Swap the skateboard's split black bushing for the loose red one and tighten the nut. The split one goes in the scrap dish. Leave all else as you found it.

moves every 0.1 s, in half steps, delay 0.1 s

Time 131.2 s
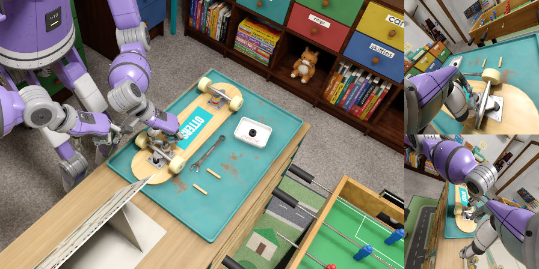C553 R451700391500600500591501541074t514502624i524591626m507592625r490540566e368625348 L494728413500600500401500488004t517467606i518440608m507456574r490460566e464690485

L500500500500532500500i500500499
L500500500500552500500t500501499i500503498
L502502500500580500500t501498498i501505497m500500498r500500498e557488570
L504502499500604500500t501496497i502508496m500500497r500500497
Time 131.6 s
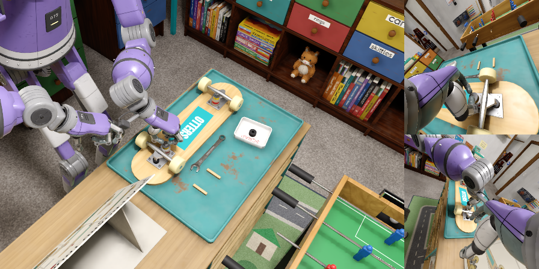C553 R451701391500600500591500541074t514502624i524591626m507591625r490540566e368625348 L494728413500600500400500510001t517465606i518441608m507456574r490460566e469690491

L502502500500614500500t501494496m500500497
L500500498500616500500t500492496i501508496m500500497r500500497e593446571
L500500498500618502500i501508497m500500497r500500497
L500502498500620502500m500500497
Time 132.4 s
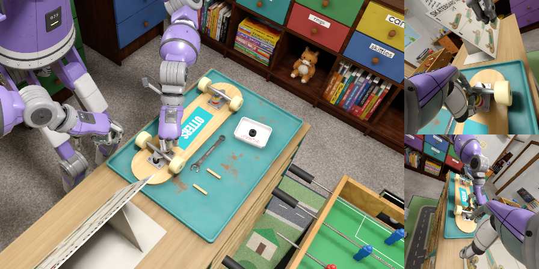C553 R451700391500600500591501541074t514502624i524591626m507592625r490540566e368625348 L494728412501600501508499600002t517466606i519442608m507456567r490460559e503667509

L502502498500596502500t502492496m500500497r500499498
L499502496500602502500
L499502496500610500500
L497502496500614500500m500499499r500499499
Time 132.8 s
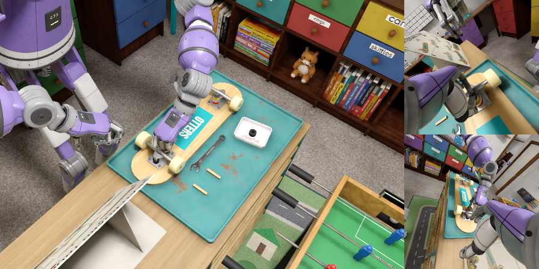C553 R451700391500600500591501541074t514502624i524591626m507592625r490540566e368625348 L494728412500600500570499571002t518466606i519443608m507456564r490458557e509659497

L497502496500620502500
L495502497502620502500
L496502499502622500500e463472376
L496502499502618500500
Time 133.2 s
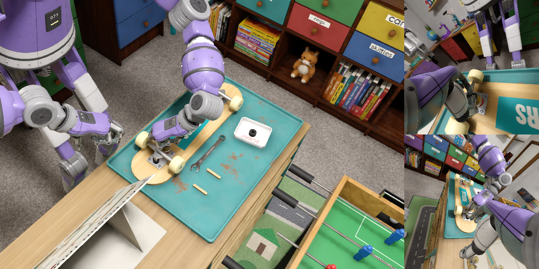C553 R451700391499600500591501541074t514502624i524591626m507592625r490540566e368625348 L494728412500600499600500497002t519466606i519443608m507455563r490457556e505657474

L496502501502620500500e455470402
L496500501502620498500
L496500501502614498500
L498500498502572500500
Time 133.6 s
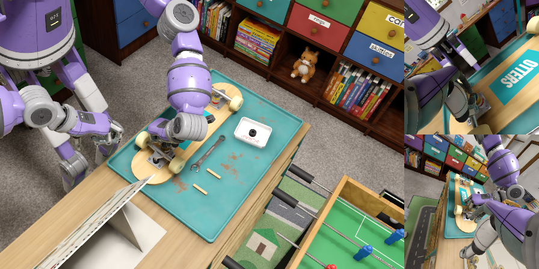C553 R451701391499600500591501541074t514502624i524591626m507592625r490540566e368625348 L493728412500600499565500424002t519466606i519443608m507455563r490457556e498651456

hold
hold
hold
L498500498500498500500t500496498i500504498
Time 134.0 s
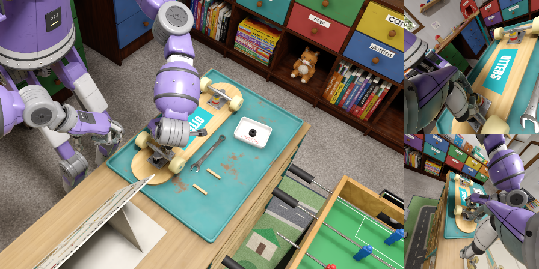C553 R451700391500600500591501541074t514502624i524591626m507592625r490540566e368625348 L493728412500600500538500408002t519466606i519443608m507455563r490457556e495650453

L497500496500490500500t500501500i500501500
L497500496500470500500i500499500
L497500496500448498500t500502500i500498500
L502502498500420498500t500503500i500497500
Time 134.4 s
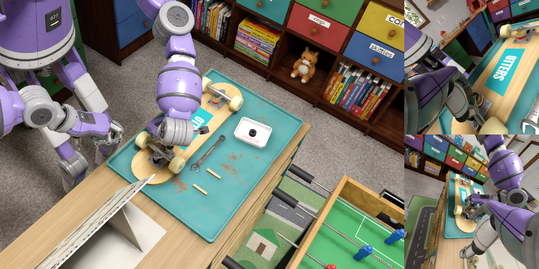C553 R451700391500600500591501541074t514502624i524591626m507592625r490540566e368625348 L493728412499600500551500414003t519467606i519442608m507455563r490457556e496651453

L502502498500398500500t500504500i500497500
L504500497500384502500t499501500i499496500m500501504r500501504
L504500497500380502500m500502507r500501505e545520596
L504500499500380500500m500502507r500501505
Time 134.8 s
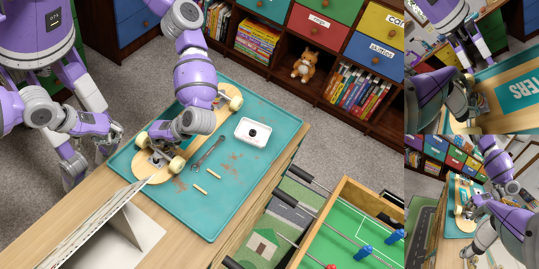C553 R451700391500600500591500541074t514502624i524591626m507592625r490540566e368625348 L493728411500600500595500469008t518470606i518438608m507456565r490458558e501655464

L504500501500380500500m500500506r500501505
L504500501498380500500m500499505r500501505
L504500501498382500500e515512615
L502498502498390500500
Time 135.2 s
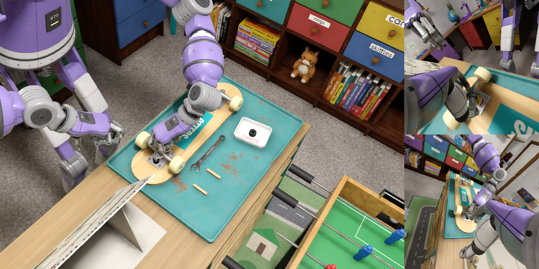C553 R451700391500600500591500541074t514502624i524591626m507592625r490540566e368625348 L494729411501600501587499550007t518469606i518437608m507457573r490460565e508659486

L500498502496400501500r500500501
L498500502496406501500e486520567
L498500502498408500500
L498500502498408500500
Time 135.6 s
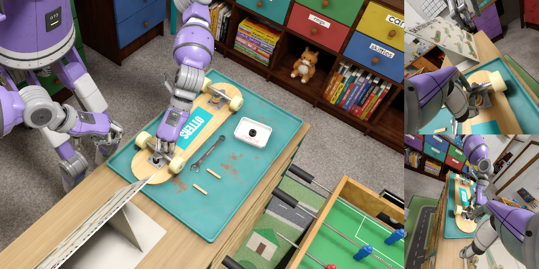C553 R451700391500600500591500541074t514502624i524591626m507592625r490540566e368625348 L495728412500600501532499595007t518469606i518437608m507456574r490460566e508661504

L498500500498400500500
L498500502500388498500
L500500502500380498500
L500498502499378496500
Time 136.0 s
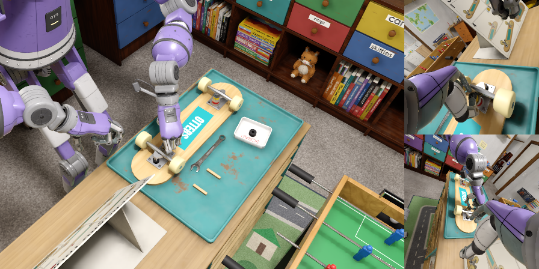C553 R451700391500600500591501541074t514502624i524591626m507592625r490540566e368625348 L495728412499600501461499592007t518469606i518437608m507456574r490460566e498673510

L500498502499380496500
L496498501501378496500e405554415
L496500501502380498500
L494500501502382498500
